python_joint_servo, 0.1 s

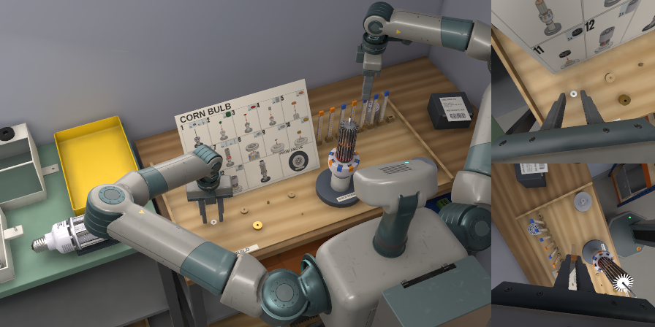R joints 133 40 -119 95 -59 89 -12, 591 -273 301, 0 -1 -100, -85 53 0, 13. L joints 109 46 -120 117 94 -70 51, 533 247 36, 0 0 -100, -27 -96 0, 37. Torso joints 569. Base. Camera -465 514 1468, 61 -23 -76, -38 -93 -2
right.servo_j([2.329, 0.701, -2.085, 1.658, -1.023, 1.556, -0.212])
right.gripper.move(0.013)
left.servo_j([1.898, 0.799, -2.096, 2.046, 1.649, -1.214, 0.899])
left.gripper.move(0.037)
torso.move(0.569)
base.move(0.000, 0.000, 0.000)

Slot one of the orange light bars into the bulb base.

right.servo_j([2.399, 0.582, -2.158, 1.683, -0.915, 1.469, 0.420])
right.gripper.move(0.008)
left.servo_j([1.897, 0.800, -2.096, 2.046, 1.647, -1.213, 0.899])
torso.move(0.570)
